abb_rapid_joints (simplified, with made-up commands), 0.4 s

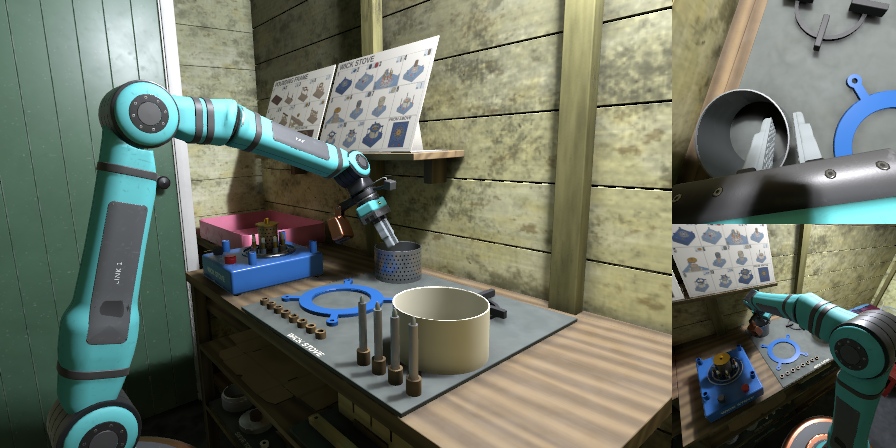R joints -5 10 99 -31 61 -102, 796 -36 126, 25 -43 -87, -87 -50 0, 23. Camera 25 -885 391, 56 81 -18, 82 -58 -4
MoveAbsJ [-5.1,9.7,99.2,-31.2,61.0,-101.8], v10, fine, tool0;
g_MoveTo 22.9;

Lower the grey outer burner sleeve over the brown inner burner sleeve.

MoveAbsJ [-5.1,9.8,99.6,-31.4,60.6,-101.5], v10, fine, tool0;
